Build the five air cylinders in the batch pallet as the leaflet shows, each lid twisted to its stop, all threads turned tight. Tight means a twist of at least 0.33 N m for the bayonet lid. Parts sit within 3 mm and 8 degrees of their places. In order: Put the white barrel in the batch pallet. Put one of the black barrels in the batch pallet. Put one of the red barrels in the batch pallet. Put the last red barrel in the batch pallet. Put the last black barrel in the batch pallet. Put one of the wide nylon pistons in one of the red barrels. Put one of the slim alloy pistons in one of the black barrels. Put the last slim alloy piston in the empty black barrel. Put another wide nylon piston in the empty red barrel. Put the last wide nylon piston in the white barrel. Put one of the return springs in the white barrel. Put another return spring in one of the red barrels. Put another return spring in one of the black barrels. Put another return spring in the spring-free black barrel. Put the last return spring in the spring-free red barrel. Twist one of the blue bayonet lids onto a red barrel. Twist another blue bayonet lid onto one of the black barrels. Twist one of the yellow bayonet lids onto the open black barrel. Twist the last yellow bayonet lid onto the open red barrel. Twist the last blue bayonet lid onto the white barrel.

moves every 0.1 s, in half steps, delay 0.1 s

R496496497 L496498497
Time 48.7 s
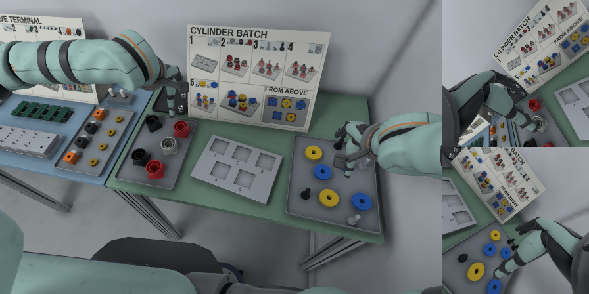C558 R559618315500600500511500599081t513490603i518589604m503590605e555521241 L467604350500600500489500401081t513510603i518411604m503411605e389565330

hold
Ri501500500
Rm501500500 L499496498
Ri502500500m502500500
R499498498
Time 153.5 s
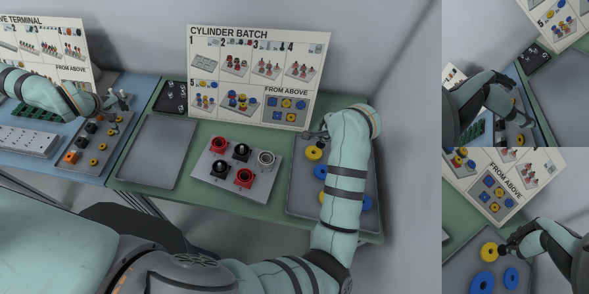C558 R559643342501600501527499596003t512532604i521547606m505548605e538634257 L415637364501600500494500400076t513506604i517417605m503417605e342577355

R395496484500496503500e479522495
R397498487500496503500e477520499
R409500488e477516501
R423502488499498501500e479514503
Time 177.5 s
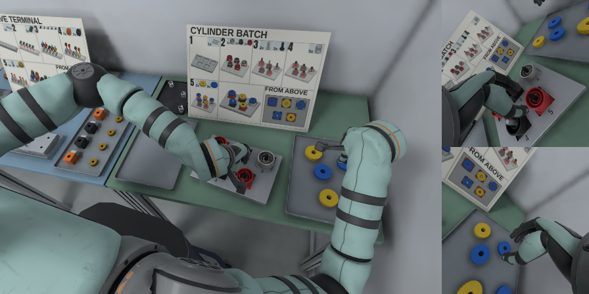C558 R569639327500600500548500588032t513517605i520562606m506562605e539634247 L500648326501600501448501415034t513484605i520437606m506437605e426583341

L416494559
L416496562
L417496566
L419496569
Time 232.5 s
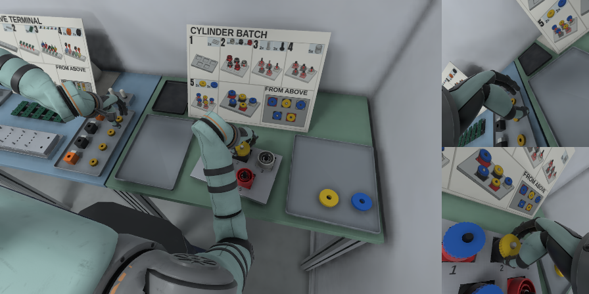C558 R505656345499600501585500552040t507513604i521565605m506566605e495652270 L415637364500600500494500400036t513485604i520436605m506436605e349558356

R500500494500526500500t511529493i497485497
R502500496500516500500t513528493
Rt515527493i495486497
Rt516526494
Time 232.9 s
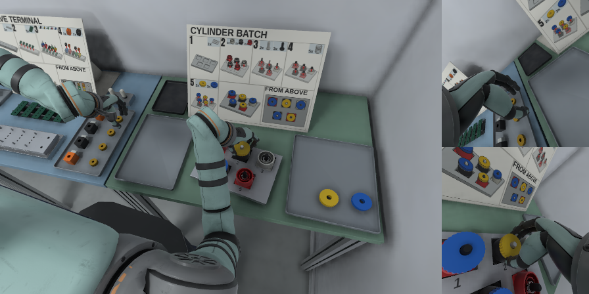C558 R505656345500600501593500537040t505514604i523565605m506567605e489651273 L415637364500600500494500400036t513485604i520436605m506436605e349558355

Rm499484496
Rt512520496i497489498m499488497
Rt503507500i499496500m500496500
R503498495t498500500i500501500m500501500
Rt498499500i500501500m500501500
R502500496t499499500i500502500m500502500
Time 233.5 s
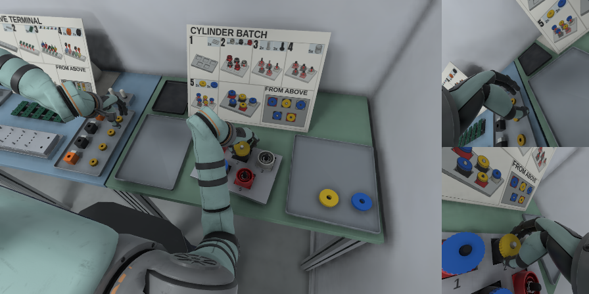C558 R505656345500600501593500536042t507512604i523566605m506567606e489651273 L415637364500600500494500400036t513485604i520436605m506436605e349558355

Rt500498500i500502500m500502500
R500494497t501494500i499505500m500505500
R500474497t504490500i498510500m500510500e495494515
R502458496t505487500i498514500m500515500e496490522
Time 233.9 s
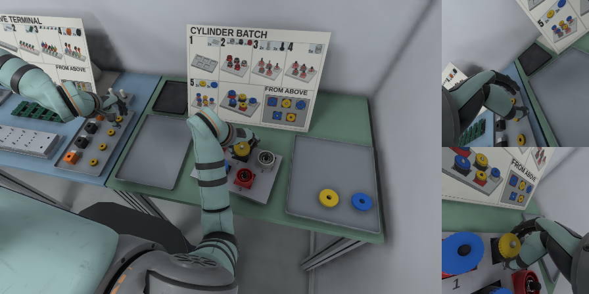C558 R505656345500600500594500535048t506509604i523569605m506570606e488651273 L415636364500600500494500400036t513485604i520436605m506436605e349558355

R516462488500498500500t504489500i498511500e508494512
R535474477500492500500t503493500m500506499e527500495
R559484458500480500500m500501499e557508468
R580492445500470500500i499500500e586508443
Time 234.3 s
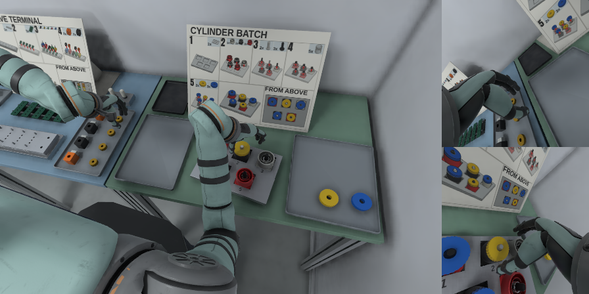C558 R511648341500600501592500540076t512495604i521584606m506584605e494651272 L415637364500600500494500400036t513485604i520436605m506436605e349558355

R586496443500466500500e602500428
R583496443500464500500e607488418
R578498447500464500500e615472406
R574500448500464500500e608460399
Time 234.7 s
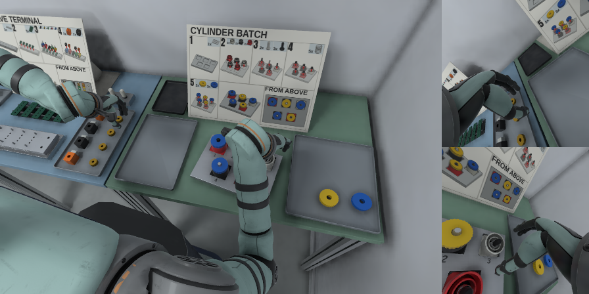C558 R529648329500600500578500563076t512495604i520583606m506584605e518649253 L415636364500600500494500400036t513485604i520436605m506436605e349558355

R574500448500464500500e582456400
R575502449500464500500e555458406
R577504448500464500500e534464411
R580508445500466500500e517470423
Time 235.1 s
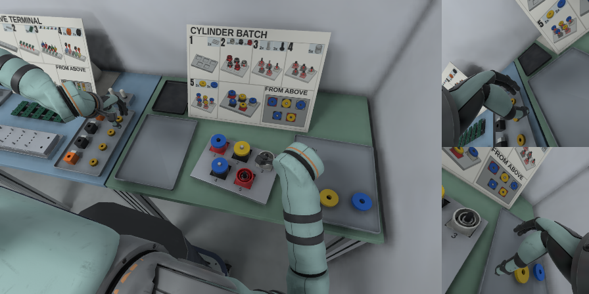C558 R546649318500600500557500582076t512495604i520583606m506584605e532640232 L415636364500600500494500400036t513485604i520436605m506436605e349558355

R572514449500470500500e505480439
R561518457501476499500
R541522471501484499500
R522524483500492500500
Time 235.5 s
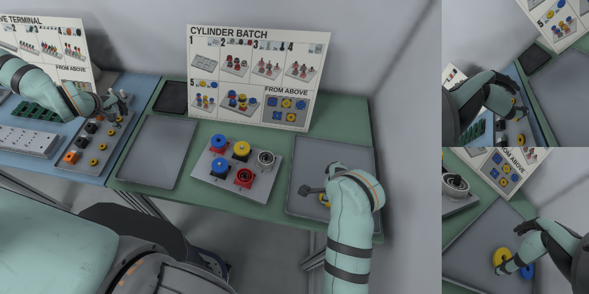C558 R560652309500600500540500592076t512495604i520583606m506584605e532637223 L415636364500600500494500400036t513485604i520436605m506436605e349558355

R508520491
R500516497
hold
hold
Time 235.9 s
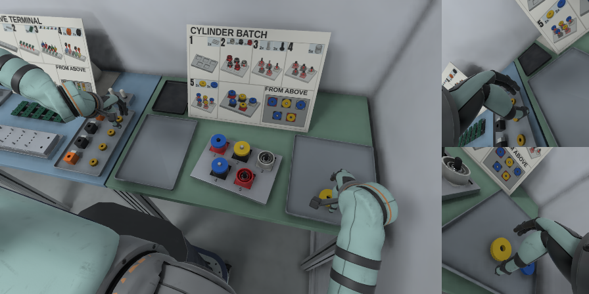C558 R563657307500600500537500593076t512495604i520583606m506584605e530638221 L415636364500600500494500400036t513485604i520436605m506436605e349558356

hold
hold
hold
R494508500t500506500i500495500m500494500
R494518500t500512500i500490500m500488500
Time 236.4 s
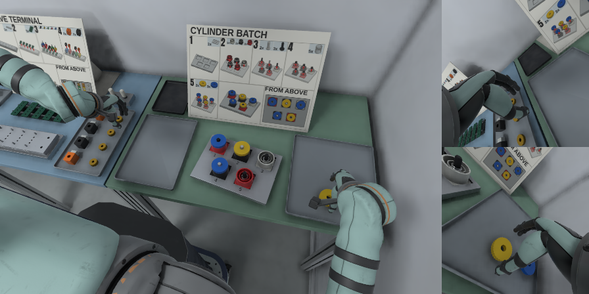C558 R563658307500600500537500593076t512495604i520583606m506584605e530638221 L415636364500600500494500400036t513485604i520436605m506436605e349558356

R497524500t500512500i500489499m500487500
R497524500t500512500i500490500m500488501
R499518499t500512500i500489500m500488500
R499510499t500504500i500498500m500499500
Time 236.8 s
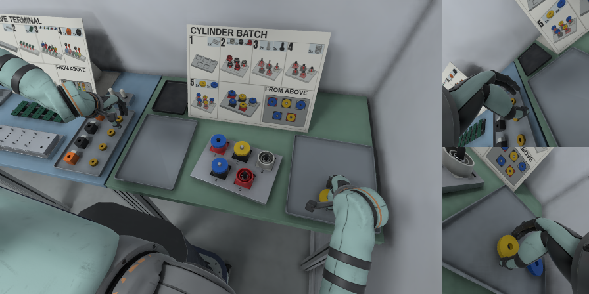C558 R563664307500600500537500593045t512510605i520568606m506567606e527640221 L415636364500600500494500400036t513485604i520436605m506436605e349558356

Rt501516498i499493499m499494498
Rt503531492i499487498m499487496
Rt504539486i498481496m499481494
Rt503537487
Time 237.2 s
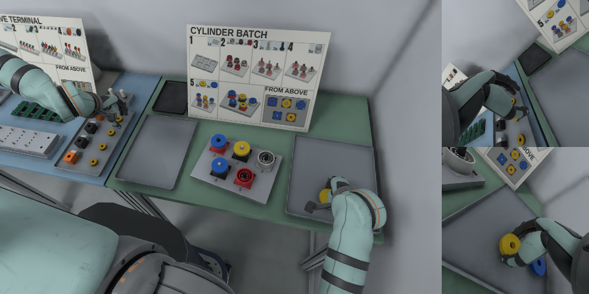C558 R563664307500600500537500593041t513514604i520567605m505567605e527640221 L415636364500600500494500400036t513485604i520436605m506436605e349558356

R499494499t503538485i498478495m500478493
R494474500499494499500e508496503
R486450502500488500500
R463434509500478500500t504537486i498479495
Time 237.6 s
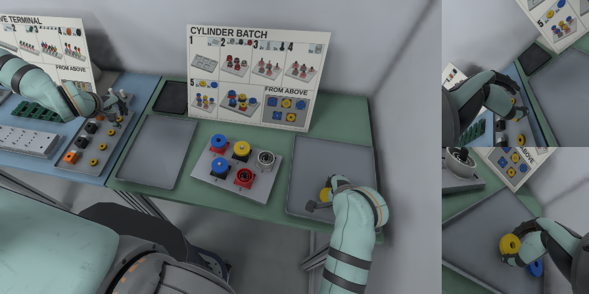C558 R562661307500600500534500594041t512514604i520566605m506567605e528640221 L415636364500600500494500400036t513485604i520436605m506436605e349558356

R440432516500468500500t504536487i498481496m499480494
R427446520500464500500t504534489m499481495
R422462521500464500500t503532490i498483497m499482495e520486517
R419474521501462501500t503530491i498484497m499483495e514494522
